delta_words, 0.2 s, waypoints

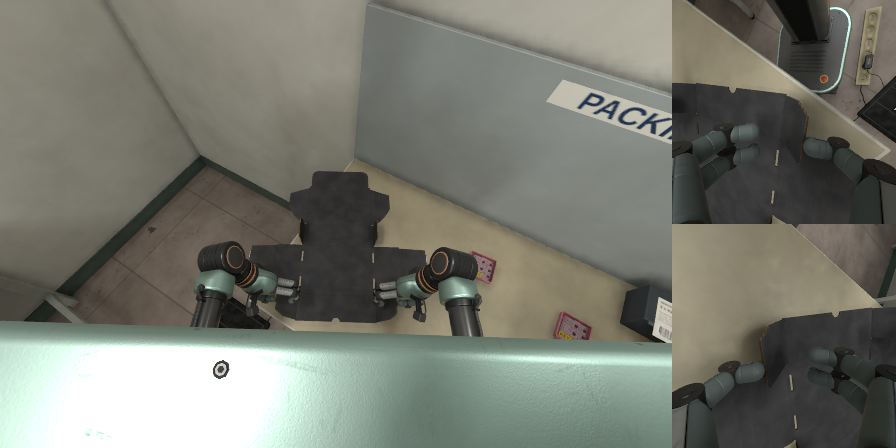R 142 769 171, -42 90 -11, -91 -41 9, 41, tips 0 -27 127, 12 31 131, -12 31 131. L -140 768 180, 41 90 -13, -91 41 -3, 41, tips 0 27 127, 12 -31 131, -12 -31 131. Base. Head 2 62. Camera 1629, 0 88 47, 100 0 0

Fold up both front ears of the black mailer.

R left 4 up 4 away 2 tipleft 1 close 1t500500502i500500500m500500500 L right 4 up 4 away 1 tipright 1 close 1t500500502i500499500m500500500 B500500500
